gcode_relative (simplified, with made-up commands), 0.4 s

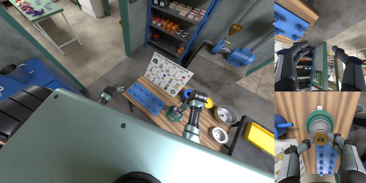R 442 -228 170, -2 1 -100, -95 31 2, 30, tips 0 -24 145, 12 24 147, -12 23 147. L 448 346 136, 58 15 -80, -26 97 0, 63, tips 0 41 146, 12 -39 147, -12 -39 147. Base. Camera 111 24 904, 42 17 -89, 37 -93 0

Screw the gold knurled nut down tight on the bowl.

T1 G91 G1 X-0.2 Y-0.9 Z-0.4 A-0.1 B0.1 C-43.8 S13.4
T1 M100 (thumb) 0.0 3.2 -1.2
T1 M100 (index) 0.0 -2.4 -0.7
T1 M100 (middle) 0.0 -2.1 -1.5
T2 G91 G1 X0.0 Y0.0 Z0.0 A0.0 B0.0 C0.0 S63.3
